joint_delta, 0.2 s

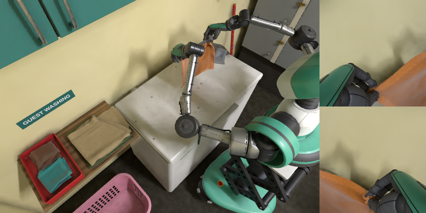R joints 101 47 -77 94 80 -59 52, 610 -102 1144, 8 43 -90, 99 8 12, 0, tips 14 48 121, 22 59 126, 2 58 126, -13 50 122, -27 52 109. L joints 87 34 -54 93 56 -82 47, 609 93 1144, 12 -18 -98, -99 8 -14, 0, tips 18 -48 121, 23 -60 127, 4 -51 124, -13 -49 122, -28 -52 109. Torso joints 261. Base. Camera 39 695 1906, 45 -34 -83, -65 -76 -4

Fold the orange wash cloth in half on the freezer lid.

R500500500500500500500500t507532480i497473487m502485493r500500500 Lt503469480i496528488m501508496r500500500l500500500 B500500500
